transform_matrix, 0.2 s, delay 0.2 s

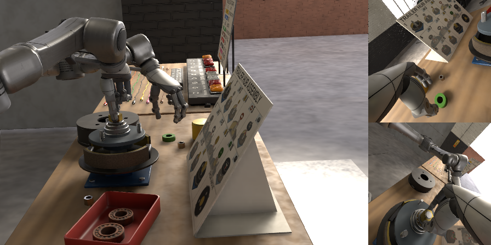R 593 5 167, 0 0 -100, 1 100 0, 15, tips 15 28 134, 16 72 135, 7 47 80, -11 43 71. L 710 255 79, 0 0 -100, -87 49 0, 54, tips 13 -16 134, 25 -86 136, 6 -86 136, -11 -43 72. Base. Camera 789 -1104 487, -2 95 -30, 100 1 -4
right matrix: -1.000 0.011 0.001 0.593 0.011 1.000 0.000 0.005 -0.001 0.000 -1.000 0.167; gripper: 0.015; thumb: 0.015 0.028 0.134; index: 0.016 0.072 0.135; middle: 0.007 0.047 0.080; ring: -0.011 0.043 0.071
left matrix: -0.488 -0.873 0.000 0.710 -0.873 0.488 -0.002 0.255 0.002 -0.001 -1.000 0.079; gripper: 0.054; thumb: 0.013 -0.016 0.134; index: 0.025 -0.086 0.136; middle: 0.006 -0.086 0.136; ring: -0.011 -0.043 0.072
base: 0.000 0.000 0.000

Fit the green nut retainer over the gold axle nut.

right matrix: -0.731 0.683 -0.001 0.594 0.683 0.731 -0.002 0.005 -0.001 -0.002 -1.000 0.167; gripper: 0.000; thumb: 0.016 0.042 0.131; index: 0.018 0.058 0.132; middle: 0.007 0.047 0.074; ring: -0.011 0.043 0.066
left matrix: -0.488 -0.873 -0.001 0.710 -0.873 0.488 -0.002 0.256 0.003 0.000 -1.000 0.079; middle: 0.006 -0.085 0.135; ring: -0.010 -0.043 0.071
